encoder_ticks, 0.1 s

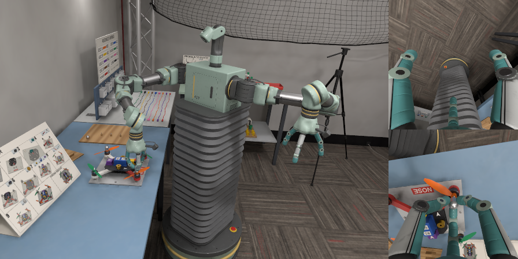R joints 87 14 -104 84 -118 89 -139, 524 -36 94, 0 0 -100, 100 4 -1, 14, tips 0 -15 146, 13 8 146, -13 7 146. L joints 93 110 -70 114 -138 144 -43, 204 579 304, 0 0 -100, 99 15 0, 142, tips 0 82 147, 71 -41 147, -71 -41 147. Torso joints 408. Base. Camera 1245 873 810, -71 -57 -41, -65 76 6
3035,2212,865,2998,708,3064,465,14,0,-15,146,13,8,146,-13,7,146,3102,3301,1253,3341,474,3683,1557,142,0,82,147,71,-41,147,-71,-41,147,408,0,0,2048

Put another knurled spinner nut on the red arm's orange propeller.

3027,2212,863,2995,704,3057,467,0,0,-7,143,2,1,140,-2,2,141,3102,3301,1253,3341,474,3683,1557,142,0,82,147,71,-41,147,-71,-41,147,408,0,0,2048
